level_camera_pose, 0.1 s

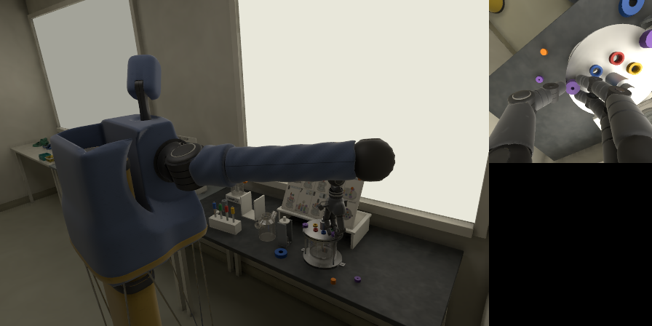R 350 769 1216, 0 100 0, -22 0 98, 14, tips 0 -18 176, 15 18 178, -15 18 177. Base. Camera 954, -2 33 95, 100 6 0
R588692554500600500478500598014t500500500i500500500m500500500 B500500500

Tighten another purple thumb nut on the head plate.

R587692554500600500519500598001t500507497i500494498m500495498
